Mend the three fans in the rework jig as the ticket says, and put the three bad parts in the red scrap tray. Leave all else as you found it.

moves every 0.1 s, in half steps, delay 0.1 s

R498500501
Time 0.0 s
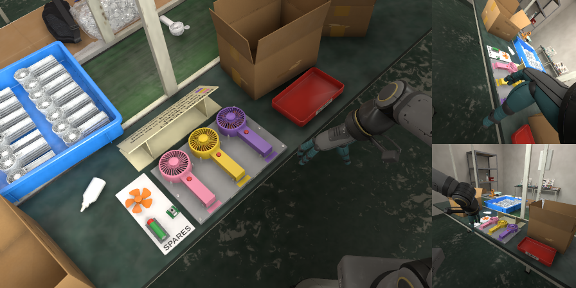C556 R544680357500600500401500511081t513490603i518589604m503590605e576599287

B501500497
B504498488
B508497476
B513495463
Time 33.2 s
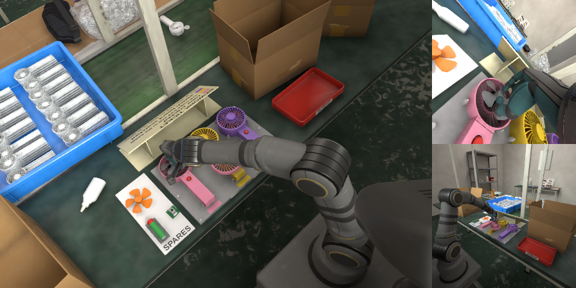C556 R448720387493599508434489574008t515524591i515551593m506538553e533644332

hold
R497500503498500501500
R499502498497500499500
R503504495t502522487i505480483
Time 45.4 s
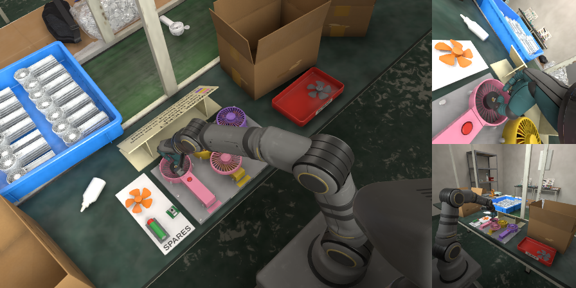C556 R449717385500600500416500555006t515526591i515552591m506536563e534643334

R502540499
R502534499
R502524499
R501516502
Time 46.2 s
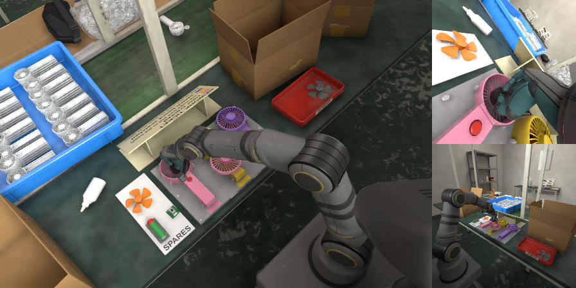C556 R449724385499600500416499555005t515527590i515552591m506536563e532644335

R502526499
R503528501t500499502i499501502
Rt500501501i500499501m500500499
Rt501506499i501495499m500500498
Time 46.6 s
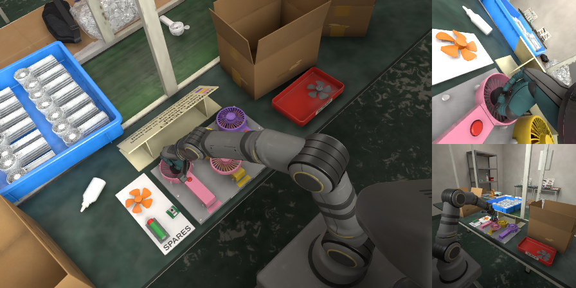C556 R449725385498600500417498555005t514527589i515552590m506536563e532644335

Rt501510497i501491497m500500497
Rt502512496i502490496
R502524499t501508498i501493498m500500497
R500518500t501505500i500497501m500500497
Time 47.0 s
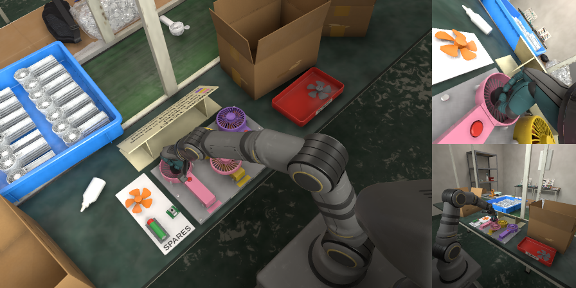C556 R449725385499600500417499555000t515531586i516546587m506536560e532645335

R500506500t500501502i499501503
R500492500t500496504i499505505m500500497
R500478500t500494504i498507505
R501468502t500497503i499505504m500501500
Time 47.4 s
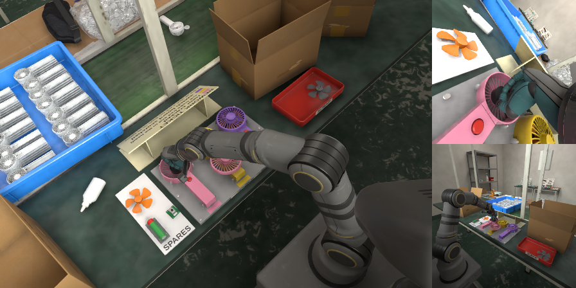C556 R449725385499600500416499555000t515532587i516546588m506536557e532644335

R501474502t500497502i499504502m499500505
R501486502t500498501i500502500
Rm500500505
Rm500500502
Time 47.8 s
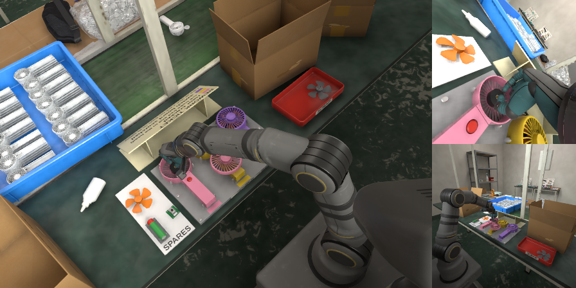C556 R449721385500600500416500555004t515528591i515552592m505536559e533644334

Rm500500502
hold
hold
R503500501
hold
hold
R501498502
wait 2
R500482500t500496500i499504500
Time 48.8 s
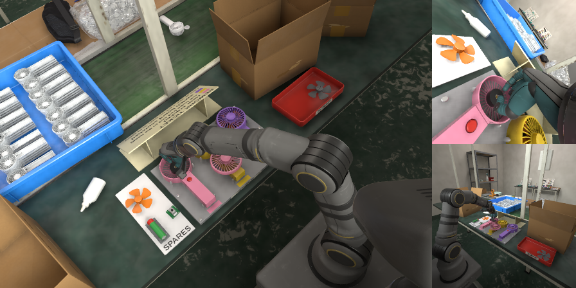C556 R449721385500600500416500555006t515526591i515553591m505536562e534644334

R497464497t499493500i499507500
R480454483501508502500
R460458466503516503500
R437474447504524505500t500498500
